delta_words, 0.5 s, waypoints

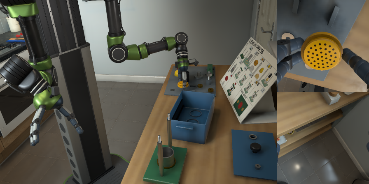R -286 454 621, 29 71 -64, -68 -32 -66, 126, tips 0 -75 146, 12 74 147, -12 74 147. L 189 649 1272, 0 100 -1, 1 -1 -100, 53, tips 0 35 145, 12 -35 146, -12 -35 146. Base. Camera 707, -4 47 88, 100 9 0

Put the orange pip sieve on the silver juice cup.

R tipaway 0i500500500m500500500 L left 2 up 53 near 54 cw 9 close 15t500490498i500510498m500510498 B500500500
